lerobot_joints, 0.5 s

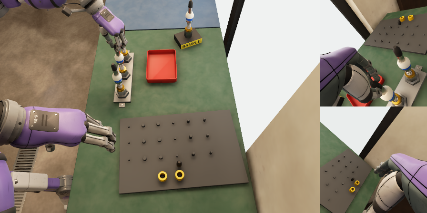R joints 135 30 -66 118 -96 110 -96, 418 -46 381, 0 0 -100, 100 0 0, 96, tips 15 -12 123, 21 106 124, 4 106 125, -13 107 122. L joints 139 82 -113 91 115 -60 -37, 488 405 188, 0 0 -100, -76 65 0, 13, tips 16 -32 124, 24 -59 125, 6 -59 126, -10 -43 56. Torso joints 442. Base. Camera 558 -250 806, 6 51 -86, 98 -18 -4
{"right_j1.pos": 134.6, "right_j2.pos": 30.5, "right_j3.pos": -65.8, "right_j4.pos": 118.3, "right_j5.pos": -96.5, "right_j6.pos": 110.1, "right_j7.pos": -96.5, "right_grip.pos": 100, "right_thumb_x.pos": 14.9, "right_thumb_y.pos": -12.0, "right_thumb_z.pos": 123.1, "right_index_x.pos": 21.1, "right_index_y.pos": 105.6, "right_index_z.pos": 124.2, "right_middle_x.pos": 4.0, "right_middle_y.pos": 106.3, "right_middle_z.pos": 125.3, "right_ring_x.pos": -12.5, "right_ring_y.pos": 106.7, "right_ring_z.pos": 121.6, "left_j1.pos": 139.3, "left_j2.pos": 82.3, "left_j3.pos": -113.0, "left_j4.pos": 91.4, "left_j5.pos": 114.9, "left_j6.pos": -60.2, "left_j7.pos": -37.4, "left_grip.pos": 13, "left_thumb_x.pos": 15.7, "left_thumb_y.pos": -31.6, "left_thumb_z.pos": 124.3, "left_index_x.pos": 23.9, "left_index_y.pos": -59.3, "left_index_z.pos": 125.2, "left_middle_x.pos": 5.7, "left_middle_y.pos": -59.1, "left_middle_z.pos": 125.6, "left_ring_x.pos": -10.0, "left_ring_y.pos": -43.3, "left_ring_z.pos": 56.0, "t1.pos": 442.0, "forward.pos": 0.0, "left.pos": 0.0, "turn_left.pos": 0.0}

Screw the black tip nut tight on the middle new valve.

{"right_j1.pos": 134.5, "right_j2.pos": 30.4, "right_j3.pos": -65.9, "right_j4.pos": 118.2, "right_j5.pos": -96.5, "right_j6.pos": 110.1, "right_j7.pos": -96.5, "right_grip.pos": 100, "right_thumb_x.pos": 14.9, "right_thumb_y.pos": -12.0, "right_thumb_z.pos": 123.1, "right_index_x.pos": 21.1, "right_index_y.pos": 105.6, "right_index_z.pos": 124.3, "right_middle_x.pos": 3.9, "right_middle_y.pos": 106.3, "right_middle_z.pos": 125.3, "right_ring_x.pos": -12.6, "right_ring_y.pos": 106.7, "right_ring_z.pos": 121.6, "left_j1.pos": 139.9, "left_j2.pos": 87.0, "left_j3.pos": -111.5, "left_j4.pos": 106.0, "left_j5.pos": 85.6, "left_j6.pos": -56.4, "left_j7.pos": 11.2, "left_grip.pos": 22, "left_thumb_x.pos": 15.7, "left_thumb_y.pos": -28.2, "left_thumb_z.pos": 124.3, "left_index_x.pos": 23.8, "left_index_y.pos": -63.2, "left_index_z.pos": 125.2, "left_middle_x.pos": 5.7, "left_middle_y.pos": -64.5, "left_middle_z.pos": 125.2, "left_ring_x.pos": -10.0, "left_ring_y.pos": -43.4, "left_ring_z.pos": 56.0, "t1.pos": 442.0, "forward.pos": 0.0, "left.pos": 0.0, "turn_left.pos": 0.0}
